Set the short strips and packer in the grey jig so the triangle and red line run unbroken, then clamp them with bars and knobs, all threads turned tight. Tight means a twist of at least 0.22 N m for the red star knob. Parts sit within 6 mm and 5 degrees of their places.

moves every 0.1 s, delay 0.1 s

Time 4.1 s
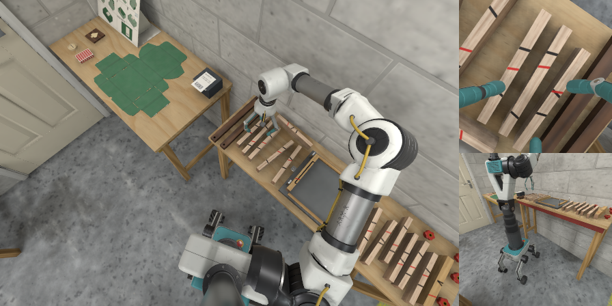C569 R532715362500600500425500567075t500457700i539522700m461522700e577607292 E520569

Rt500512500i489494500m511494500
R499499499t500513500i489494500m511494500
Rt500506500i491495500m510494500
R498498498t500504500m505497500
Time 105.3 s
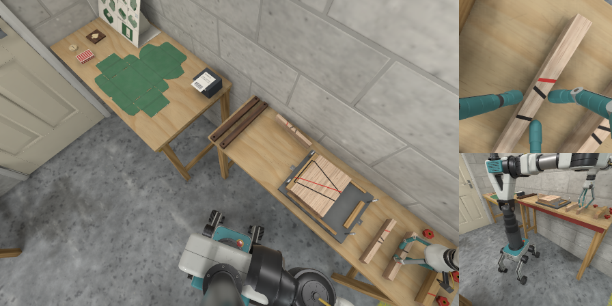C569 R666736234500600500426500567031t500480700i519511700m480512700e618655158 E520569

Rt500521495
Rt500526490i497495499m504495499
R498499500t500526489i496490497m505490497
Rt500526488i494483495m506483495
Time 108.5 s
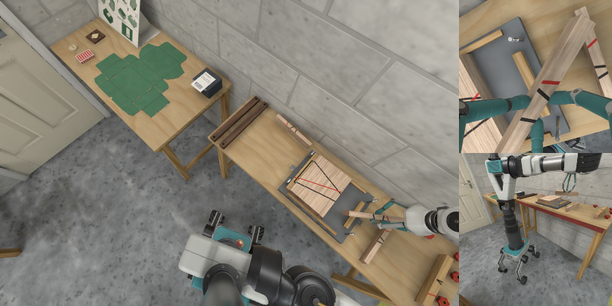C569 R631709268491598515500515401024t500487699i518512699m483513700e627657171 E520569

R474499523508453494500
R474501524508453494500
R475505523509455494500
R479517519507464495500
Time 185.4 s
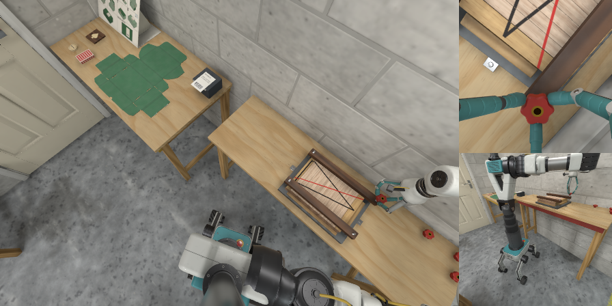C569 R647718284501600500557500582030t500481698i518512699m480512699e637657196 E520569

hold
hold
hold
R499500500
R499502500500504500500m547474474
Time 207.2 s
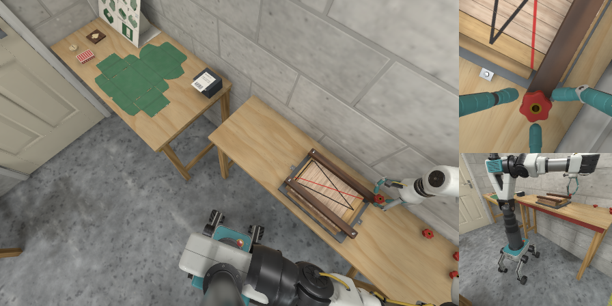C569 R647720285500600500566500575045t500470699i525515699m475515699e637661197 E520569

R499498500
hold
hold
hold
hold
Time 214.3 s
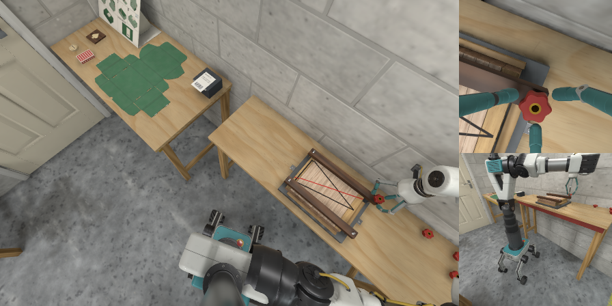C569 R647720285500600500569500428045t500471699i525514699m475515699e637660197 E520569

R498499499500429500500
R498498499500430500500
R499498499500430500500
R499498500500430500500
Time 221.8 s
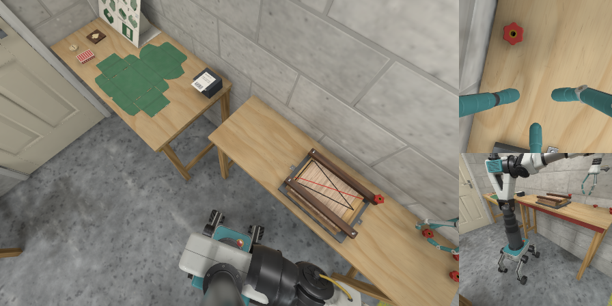C569 R680713252499600500420499440043t500472699i524514699m476514699e629640179 E520569

R545498452500455499500
R545499453500454499500
R545499453500454499500
R545499452500455499500e508516509
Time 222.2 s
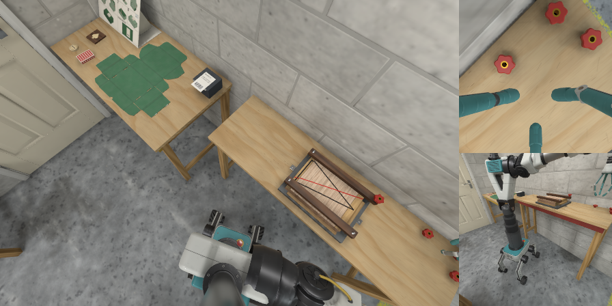C569 R696713236500600500463500407043t500472699i524514699m476514699e628639177 E520569

R544499453499455499500
R542503455499457499500
R533516463499465499500
R523530474500475499500
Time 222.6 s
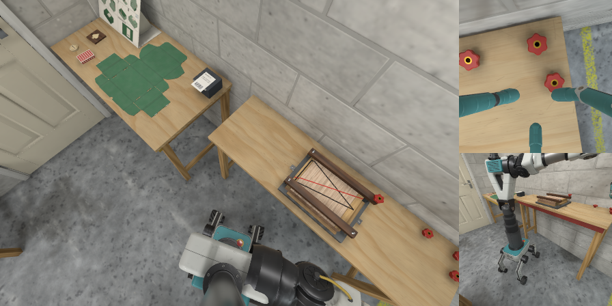C569 R712714220500600500514501401043t500472699i524514699m476514699e630643180 E520569

R511540485499485499500
R504542494
R499538498
R498532499
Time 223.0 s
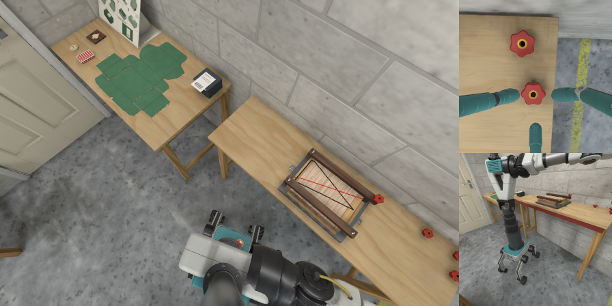C569 R717728215500600500532500405043t500472699i524514699m476514699e632648183 E520569

R498520499
hold
hold
hold
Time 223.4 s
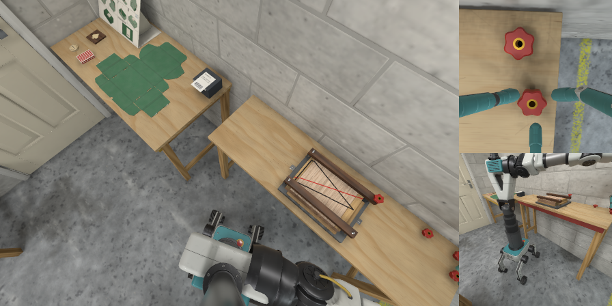C569 R717735215500600500532500405043t500472699i524514699m476514699e632649183 E520569

hold
R498496500500494500500
R497493500500488500500
R497493500500482500500
R497495499501479500500
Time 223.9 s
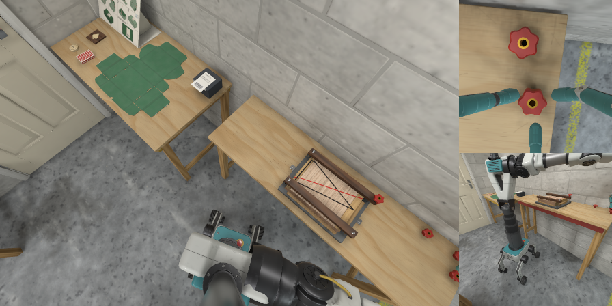C569 R717734215500600500540500408043t500472699i524514699m476514699e632649183 E520569

R497497499501478500500
R497498499500478500500
R497498499500478500500
R497498500500477500500
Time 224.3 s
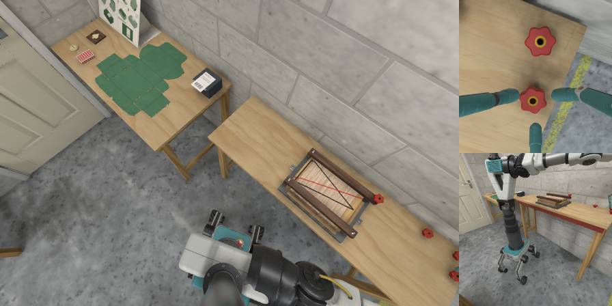C569 R717734215500600500563500422043t500472699i524514699m476514699e632649183 E520569

R497499499500477500500
R497499499500477500500
R497498499500478500500
R497498500500478500500
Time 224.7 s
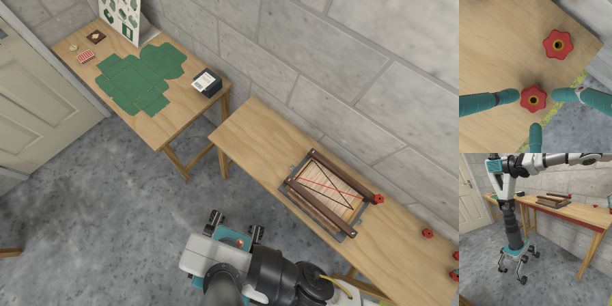C569 R716734215500600500584500445043t500472699i524514699m476514699e632648183 E520569

R497498500500478500500
R496499500500478500500
R497501499500480499500
R497503499500482499500
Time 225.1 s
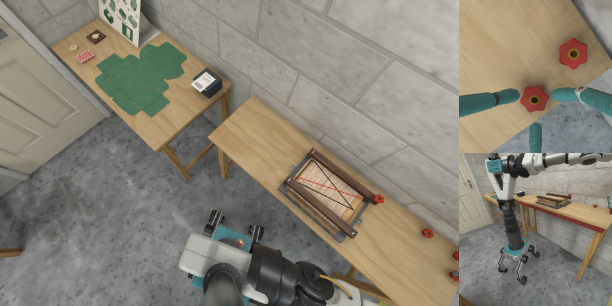C569 R716734215500600500595500469043t500472699i524514699m476514699e631648182 E520569

R498503499500488500500
hold
hold
hold
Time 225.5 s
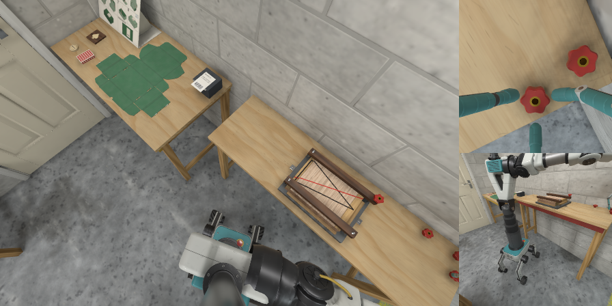C569 R716735215500600500598500480043t500472699i524514699m476514699e632648183 E520569

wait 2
R498504499
R498509499
R498513499
R498512499
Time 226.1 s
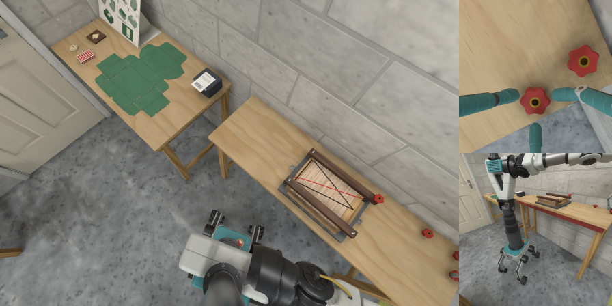C569 R716738215500600500598500480043t500472699i524514699m476514699e632649183 E520569

R498508500
hold
hold
hold
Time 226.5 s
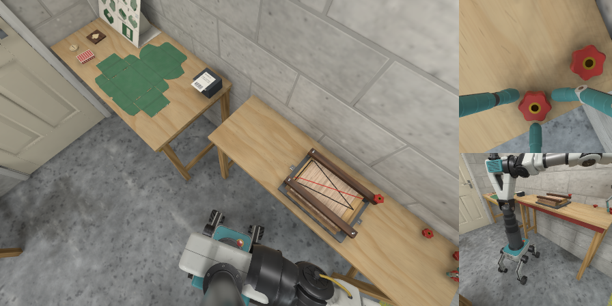C569 R716741215500600500598500480043t500472699i524514699m476514699e632650183 E520569

Rt500502500i498499500m502499500
Rt500504500i496498500m504498500
Ri496498500m504497500
Rt500504500i496498500m504497500
Rt500504500i496497500m504498500
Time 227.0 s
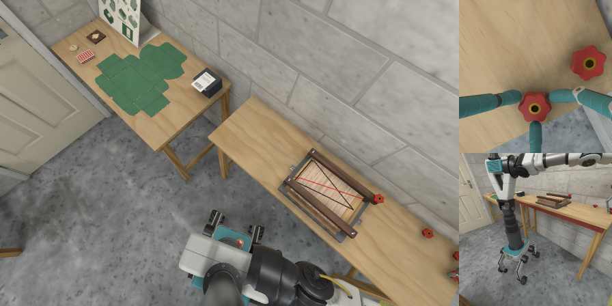C569 R716741215500600500598500480036t500475699i521512699m479512699e632650183 E520569

Rt500506498i492495497m509495497
Rt500522492i471483487m529483487
Rt500537484i453473474m547473474
Rt500542481i448470469m552469469
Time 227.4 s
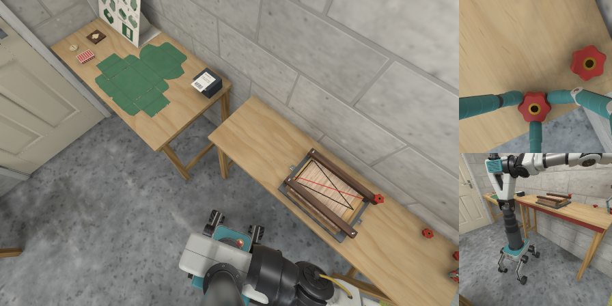C569 R716741215500600500598500480031t500477698i519511699m481511699e632650183 E520569

Rm550468469
hold
Rt500539483i450468469m550467469
hold
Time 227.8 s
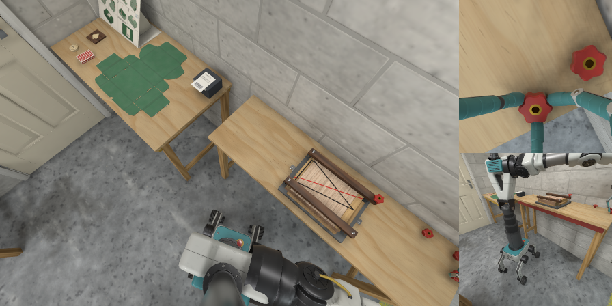C569 R716741215500600500598500480029t500479697i518512698m483512698e632650183 E520569

hold
R498484499
R498470499
R498455499e499499500
R497447500m549466469e500500501
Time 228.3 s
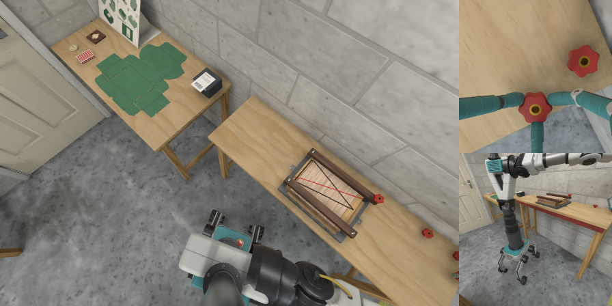C569 R716735215500600500598500480029t500479697i518512698m483512698e632649183 E520569

R496444501
R493445504
R481455515500498500500
R468468529500495500500
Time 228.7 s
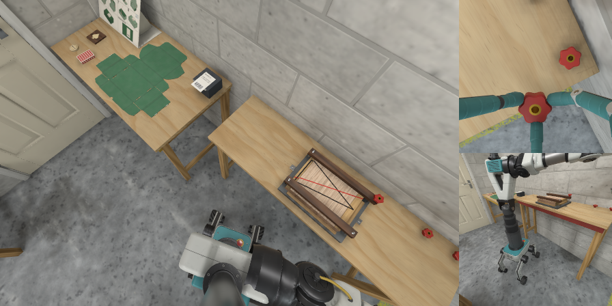C569 R714715217500600500598500480029t500479697i517512698m482512699e630645181 E520569

R457481540500493500500
R452491545500492500500
R450497547500492500500
R450499547501492500500
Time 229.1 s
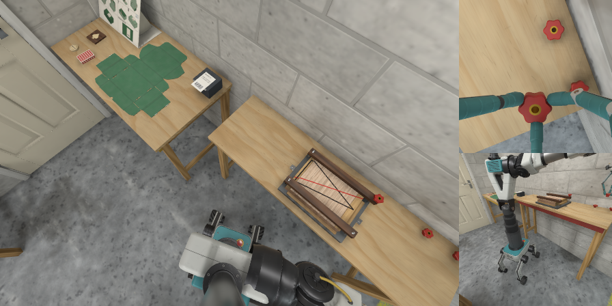C569 R699710232501600499599499489029t500479697i517512698m482512699e627640176 E520569

R449499548501492501500
R450499548501492501500i451467469m549465468
R450499548500492501500e507511510
R450499547500492501500e509515513
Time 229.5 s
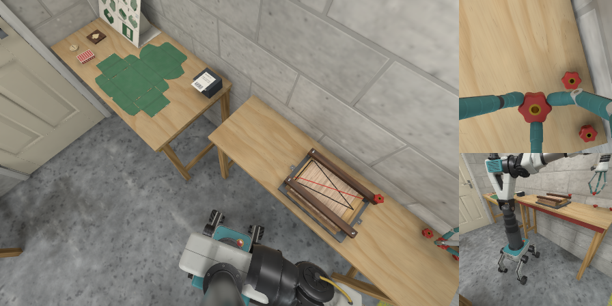C569 R684710247501600500600499498029t500479697i517512698m482511698e627639176 E520569

R450498547501492501500
R450498547501492501500
R450498547500492500500
R450499547500492500500
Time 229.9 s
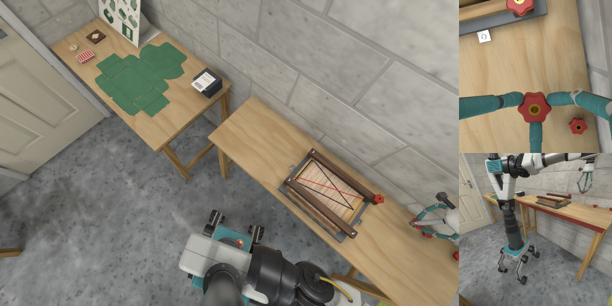C569 R665710265500600500600500509029t500479697i517512698m482511698e632646183 E520569

R450499547500492500500
R450499547501492501500
R450498548501492501500
R450498548500492501500
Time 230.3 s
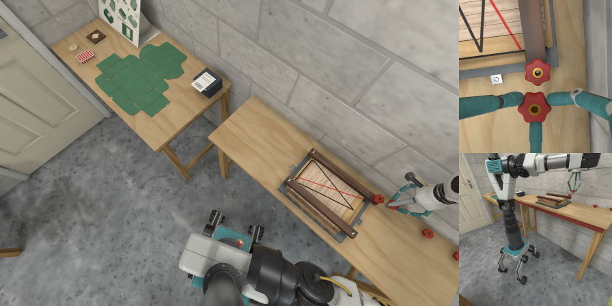C569 R650710280500600500599500517029t500478697i517512698m482511698e636655192 E520569

R450498548500492500500e507535555
R450498547500491500500i452467470e504526556
R450498547500492500500e502513554
R450499547500492500500e500503553
